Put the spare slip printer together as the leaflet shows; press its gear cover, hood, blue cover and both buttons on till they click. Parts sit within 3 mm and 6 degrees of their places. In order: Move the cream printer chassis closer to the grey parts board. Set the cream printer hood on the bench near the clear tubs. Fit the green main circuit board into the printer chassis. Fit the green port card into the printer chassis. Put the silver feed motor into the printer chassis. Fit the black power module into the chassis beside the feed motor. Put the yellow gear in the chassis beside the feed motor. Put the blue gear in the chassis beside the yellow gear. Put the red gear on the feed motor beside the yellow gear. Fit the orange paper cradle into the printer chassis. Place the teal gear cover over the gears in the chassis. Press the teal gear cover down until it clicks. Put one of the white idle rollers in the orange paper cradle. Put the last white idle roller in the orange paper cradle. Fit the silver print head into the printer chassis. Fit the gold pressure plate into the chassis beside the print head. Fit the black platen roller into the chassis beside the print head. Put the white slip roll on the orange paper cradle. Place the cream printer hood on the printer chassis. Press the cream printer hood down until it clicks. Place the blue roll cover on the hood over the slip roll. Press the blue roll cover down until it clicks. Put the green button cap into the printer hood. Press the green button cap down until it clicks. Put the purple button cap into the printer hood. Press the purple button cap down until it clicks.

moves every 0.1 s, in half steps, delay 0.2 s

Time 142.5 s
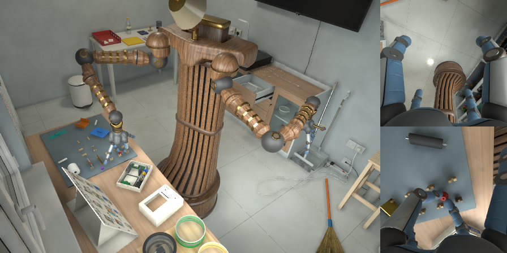C538 R401810577500600500589500454013t500484679i646500658m500517680r354500658e349674639 L686765568500600500522500402196t500610679i610500679m500390679r390500679e613709497

Rt500500499m500493499
Rt500503498i499500501m500496498r501500501
Ri497500503r502500502
Ri496500504m500498498r503500502
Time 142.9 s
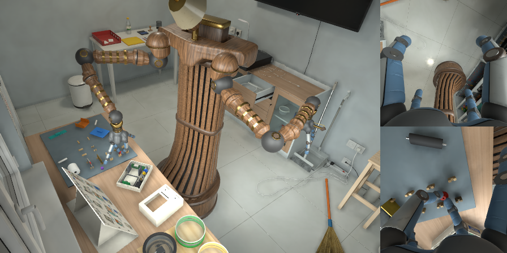C538 R401810577501600500589500454009t500484680i646500658m500513680r354500658e349674639 L686765568500600500522500402196t500610679i610500679m500390679r390500679e613709497

Ri496500504r503500502
R500498502i499500501r502500501
R500494502r503500502
R500486502
